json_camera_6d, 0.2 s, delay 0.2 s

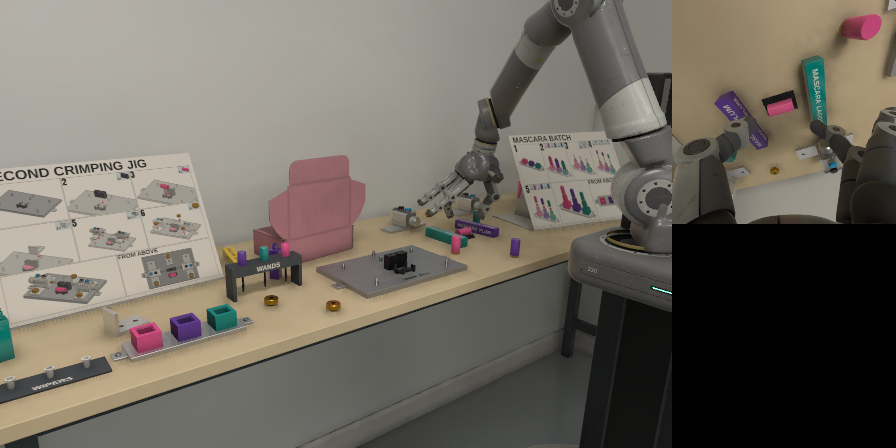R 360 -35 1462, -15 89 43, -96 -2 -29, 73, tips 0 -49 176, 30 122 159, 0 47 178, -30 124 157. Base. Camera 1283, 0 -96 -27
{"arm": {"position": [0.360, -0.035, 1.462], "rotation": [0.246, 0.455, -0.856, -0.958, -0.022, -0.287], "gripper": 0.073, "thumb": [0.000, -0.049, 0.176], "index": [0.030, 0.122, 0.159], "middle": [0.000, 0.047, 0.178], "ring": [-0.030, 0.124, 0.157]}, "base": [0.000, 0.000, 0.000]}

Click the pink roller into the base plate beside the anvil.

{"arm": {"position": [0.366, -0.025, 1.470], "rotation": [0.484, 0.521, -0.703, -0.838, 0.046, -0.543], "gripper": 0.073, "thumb": [0.000, -0.049, 0.176], "index": [0.030, 0.125, 0.156], "middle": [0.000, 0.047, 0.178], "ring": [-0.030, 0.125, 0.157]}, "base": [0.000, 0.000, 0.000]}
